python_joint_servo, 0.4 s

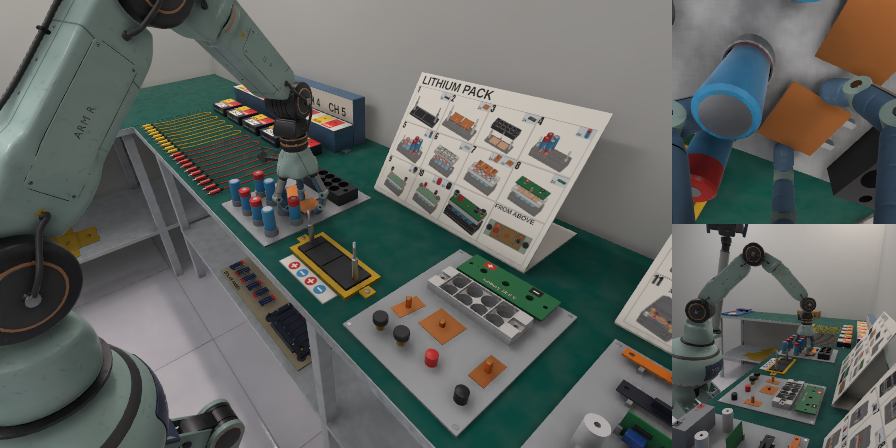R joints -21 29 97 -6 44 26, 465 181 15, 1 0 -100, 100 -3 1, 58, tips 0 -35 146, 33 18 146, -33 19 147. Torso joints 178. Base. Camera 73 -491 490, 48 67 -57, 79 -62 -5
arm.servo_j([-0.360, 0.501, 1.688, -0.104, 0.774, 0.456])
arm.gripper.move(0.058)
arm.move_thumb(0.000, -0.035, 0.146)
arm.move_index(0.033, 0.018, 0.146)
arm.move_middle(-0.033, 0.019, 0.147)
torso.move(0.178)
base.move(0.000, 0.000, 0.000)

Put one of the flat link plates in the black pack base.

arm.servo_j([-0.363, 0.447, 1.672, -0.096, 0.847, 0.450])
arm.gripper.move(0.042)
arm.move_index(0.029, 0.016, 0.146)
arm.move_middle(-0.028, 0.017, 0.146)
